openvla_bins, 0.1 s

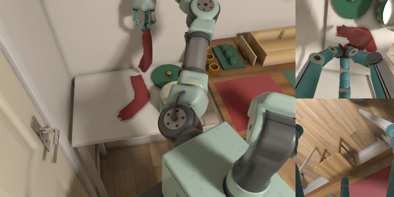R 464 165 799, 4 66 75, -49 -64 59, 142, tips 0 -82 147, 71 41 147, -71 41 147. L -8 -298 1031, 4 66 75, 78 45 -44, 3, tips 0 8 148, 8 -6 148, -9 -5 146. Base. Camera 884, -4 -66 -75

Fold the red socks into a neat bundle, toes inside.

128 128 128 128 128 128 255 128 128 128 128 128 128 128 128 128 128 128 128 128 128 128 20 128 128 128 128 128 128 128 128 128 128 128 128
